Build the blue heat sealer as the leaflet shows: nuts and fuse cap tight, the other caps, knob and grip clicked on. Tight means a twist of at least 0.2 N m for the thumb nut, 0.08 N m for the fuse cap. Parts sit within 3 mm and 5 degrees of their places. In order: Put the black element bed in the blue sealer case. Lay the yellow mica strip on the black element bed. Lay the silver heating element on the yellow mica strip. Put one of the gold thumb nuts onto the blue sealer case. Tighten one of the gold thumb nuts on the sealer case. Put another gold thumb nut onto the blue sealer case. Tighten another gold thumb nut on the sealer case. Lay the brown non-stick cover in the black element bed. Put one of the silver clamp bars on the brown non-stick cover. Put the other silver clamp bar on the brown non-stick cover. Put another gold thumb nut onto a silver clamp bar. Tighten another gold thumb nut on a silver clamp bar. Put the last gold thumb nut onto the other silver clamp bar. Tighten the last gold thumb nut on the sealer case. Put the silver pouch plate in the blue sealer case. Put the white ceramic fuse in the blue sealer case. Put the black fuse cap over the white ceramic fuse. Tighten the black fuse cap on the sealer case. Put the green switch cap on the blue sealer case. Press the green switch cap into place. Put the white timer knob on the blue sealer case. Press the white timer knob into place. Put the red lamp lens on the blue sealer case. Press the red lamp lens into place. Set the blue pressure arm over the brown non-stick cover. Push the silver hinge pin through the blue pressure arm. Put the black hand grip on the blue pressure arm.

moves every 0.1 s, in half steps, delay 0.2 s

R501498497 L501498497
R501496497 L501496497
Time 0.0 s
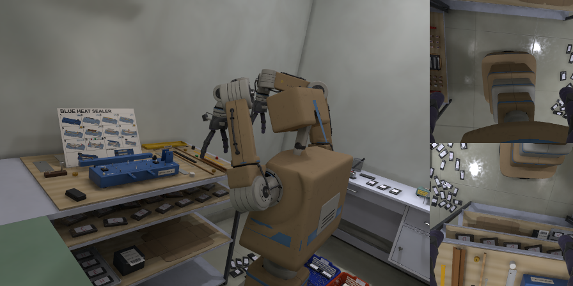C514 R557567588500600500437500422126t500426646i500574647e607511563 L511581532500600500563500577126t500575646i500426647e519519476

R501488497e496492500 L501488497e502490499
R502478495e499482503 L500478496e502478495
R502468495e499472503 L502468495e502468495
R503462497e496466502 L503462497e503462497
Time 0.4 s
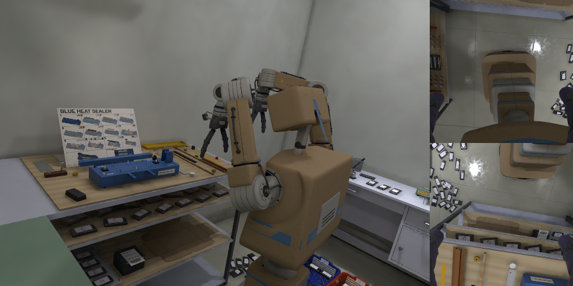C514 R557564588500600500437500422126t500426646i500574647e607509562 L511579532500600500563500577126t500575646i500426647e520516475

R501454497e495460498 L501454497e507456497
R501448497e494458496 L501448497e513454499
R501442497e496456495 L501442497e514452498
R501446497e497456499 L501446497e510454498
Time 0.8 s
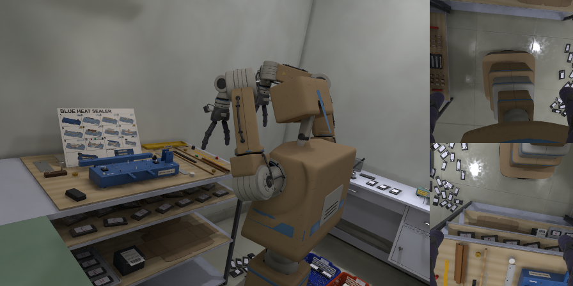C514 R557555588499600500437499422126t500426646i500574647e607500561 L511570532500600500563500577126t500575646i500426647e522506474

R501448497e497456499 L501450497e506454499
R499452498499500498500e496458500 L501454497e502456499
R499452498e496458500 L501454497e500456500
R501450497e497456499 L501452497e500456500
